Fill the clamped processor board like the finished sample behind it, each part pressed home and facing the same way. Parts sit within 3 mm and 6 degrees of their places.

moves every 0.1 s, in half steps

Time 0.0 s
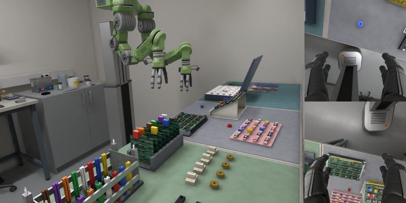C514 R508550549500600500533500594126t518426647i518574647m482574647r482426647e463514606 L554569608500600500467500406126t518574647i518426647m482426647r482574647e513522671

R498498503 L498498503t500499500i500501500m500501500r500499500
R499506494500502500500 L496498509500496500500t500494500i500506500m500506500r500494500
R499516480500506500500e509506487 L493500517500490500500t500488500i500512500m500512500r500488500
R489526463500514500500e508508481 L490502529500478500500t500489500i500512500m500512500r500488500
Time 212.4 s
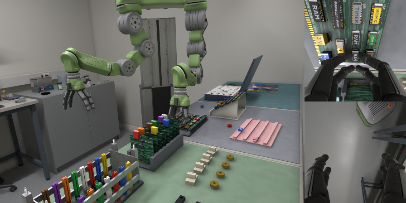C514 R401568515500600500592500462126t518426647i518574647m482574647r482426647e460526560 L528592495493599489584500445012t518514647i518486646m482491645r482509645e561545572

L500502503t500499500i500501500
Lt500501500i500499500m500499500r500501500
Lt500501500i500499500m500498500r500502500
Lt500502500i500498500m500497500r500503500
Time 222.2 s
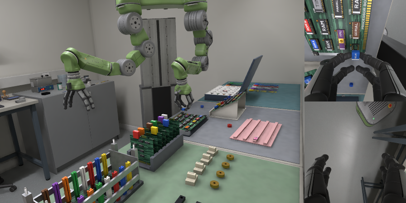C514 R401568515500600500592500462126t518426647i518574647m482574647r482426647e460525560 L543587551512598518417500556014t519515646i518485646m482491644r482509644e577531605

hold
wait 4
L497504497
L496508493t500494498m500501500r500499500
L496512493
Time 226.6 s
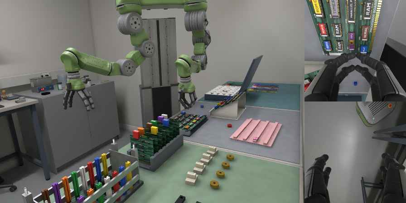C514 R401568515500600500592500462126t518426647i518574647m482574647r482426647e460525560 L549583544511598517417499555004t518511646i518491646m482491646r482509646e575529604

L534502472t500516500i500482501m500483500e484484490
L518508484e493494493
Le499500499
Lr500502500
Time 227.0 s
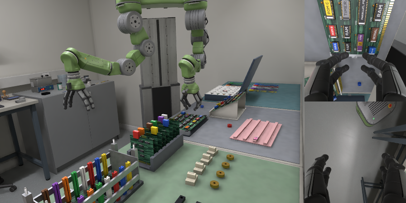C514 R401568515500600500592500462126t518426647i518574647m482574647r482426647e460525560 L552585542511598518417499555032t518524647i518476646m482476646r482524647e573527602

Lm500499500
Lm500499500r500501500
Lt500507502i500493502m500492502r500508502
Lt500523504i500477504m500477504r500523504
Lt500535503i500461502m500461502r500539502
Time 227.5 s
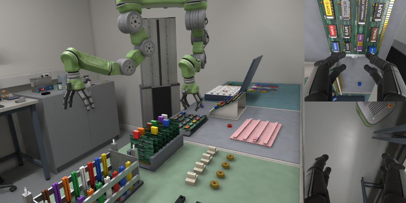C514 R401568515500600500592500462126t518426647i518574647m482574647r482426647e460525560 L552584542511598517417500555060t518539650i518463650m482462650r482538650e573527603

Lt500539498i500458498m500459498r500541497
Lt500528496m500470496r500530496
Lt500516496
hold
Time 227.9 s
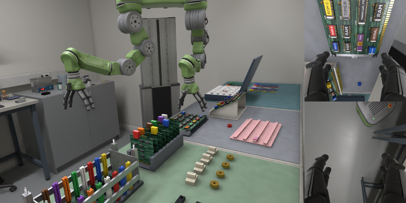C514 R401568515500600500592500462126t518426647i518574647m482574647r482426647e460525560 L552584542511598517417500555126t518573647i518427647m482427647r482574647e573527603

hold
hold
L511500494t500494501i500502500m500503500r500497500
L521500484t500486501i500508500m500508500r500491500
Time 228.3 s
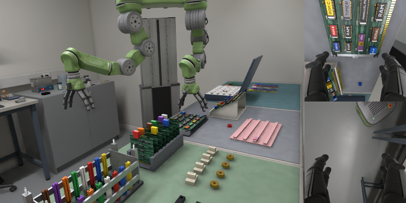C514 R401568515500600500592500462126t518426647i518574647m482574647r482426647e460525560 L553585541511598517417500555126t518571647i518428647m482428647r482572647e572527602

L525500480t500487500i500511500m500511500r500488500
L525500480500498500500t500491499i500511499m500511499r500490499
L527500482500496500500t500495499i500510499m500510499r500490499
L527498482499494499500t500496500i500511500m500511500r500490500
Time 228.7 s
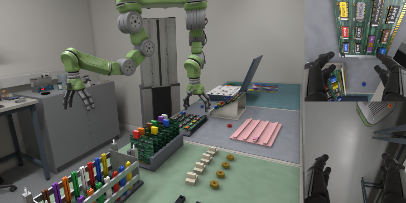C514 R401568515500600500592500462126t518426647i518574647m482574647r482426647e460525560 L559585536511598518416499554100t518558646i518442646m482442646r482558647e570527600

L527500482499492499500t500495500i500512500m500512500r500489500
L525500480497490500500t500494500i500512500m500512500r500488500
L525500480497488500500t500493500i500512496m500512497r500489498
L525500483497486500500t500493500i500512490m500512491r500489493
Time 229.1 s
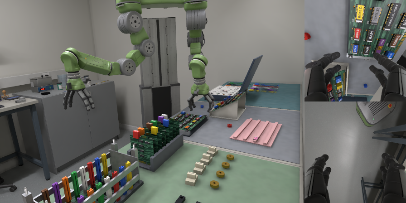C514 R401568515500600500592500462126t518426647i518574647m482574647r482426647e460525560 L564585532509598517412500547077t518551647i518457645m482457645r482545646e569527598

L525500483497484500500t500492500i500513485m500513486r500488487
L525500483499484499500t500492497i500511488m500511487r500488486
L525500483500484500500t500491493i500510493m500510492r500489490
L525500480499484501500t500491490i500510498m500510497r500490496
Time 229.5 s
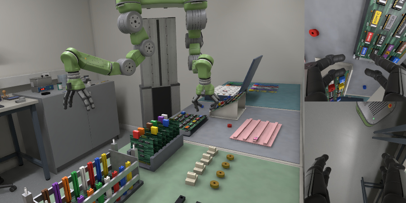C514 R401568515500600500592500462126t518426647i518574647m482574647r482426647e460525560 L569585528507598518407500536052t518540642i518472631m482471631r482530631e568528594

L524500482497484500500t500488487i500506499m500506499r500492499
L524500482499484499500t500489490i500504499m500505499
L524500482499484499500t500491495i500502500m500502500
L524498482497484500500t500494498
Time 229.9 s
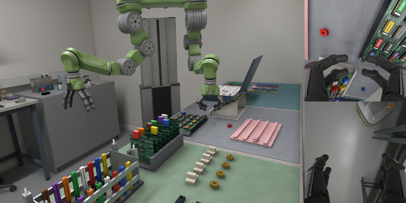C514 R401568515500600500592500462126t518426647i518574647m482574647r482426647e460525560 L573585524505598518403500526035t518528631i518477630m482477630r482523631e568528590

L525498483499484501500t500495500i500501500m500501500
L527500482500484500500
L525500480499484499500t500498500
L524500482499484499500
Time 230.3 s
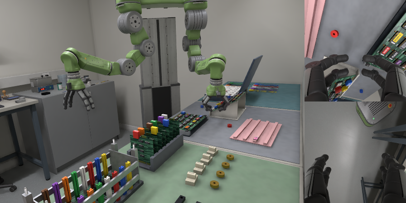C514 R401568515500600500592500462126t518426647i518574647m482574647r482426647e460525560 L579585520503598517401501513029t518523631i518478631m482477631r482523631e568529586

L524500482500484500500
L524500482499486501500
L524500482499484501500
L524500482499484499500
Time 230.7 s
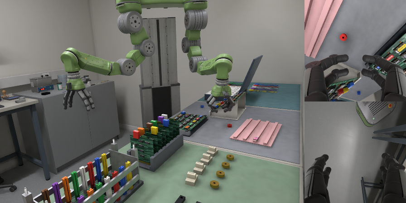C514 R401568515500600500592500462126t518426647i518574647m482574647r482426647e460525560 L584585515500598517400500501029t518523631i518478631m482477631r482523631e569529581

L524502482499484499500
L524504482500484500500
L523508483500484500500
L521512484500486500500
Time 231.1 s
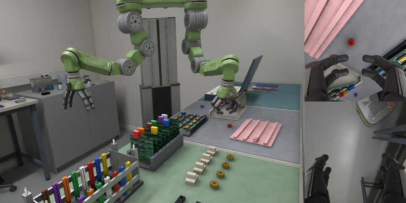C514 R401568515500600500592500462126t518426647i518574647m482574647r482426647e460525560 L589587511498598518401500490029t518523631i518478631m482477631r482523631e571530575

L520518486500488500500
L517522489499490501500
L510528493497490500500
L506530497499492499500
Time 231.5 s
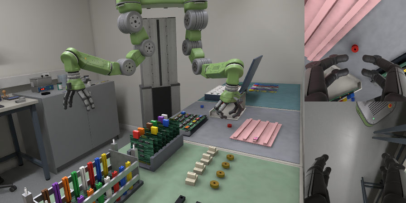C514 R401568515500600500592500462126t518426647i518574647m482574647r482426647e460525560 L592592509497598517402500482029t518523631i518478631m482477631r482523631e573532572

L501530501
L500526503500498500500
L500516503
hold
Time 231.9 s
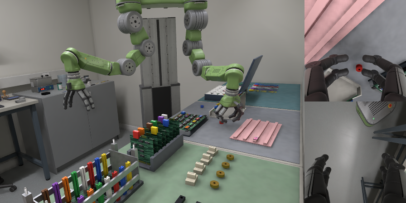C514 R401568515500600500592500462126t518426647i518574647m482574647r482426647e460525560 L592597509496598518402500481029t518523631i518478631m482477631r482523631e573534572

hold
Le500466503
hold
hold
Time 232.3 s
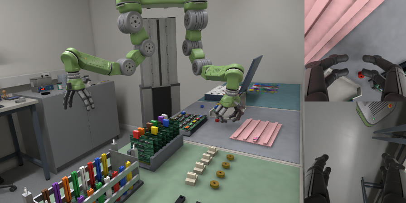C514 R401568515500600500592500462126t518426647i518574647m482574647r482426647e460525560 L592597509497598518402500481029t518523631i518478631m482477631r482523631e573533572

hold
hold
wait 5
L496490510
L490480524500504500500
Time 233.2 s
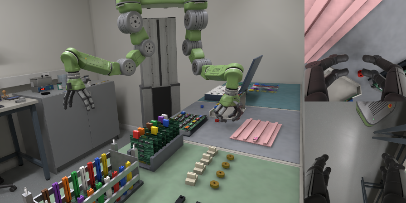C514 R401568515500600500592500462126t518426647i518574647m482574647r482426647e460525560 L591595510497598517402500481029t518523631i518478631m482477631r482523631e573533573

L483480548504520499500
L475486571508538497500
L470496581513552499500
L475506576516554499500
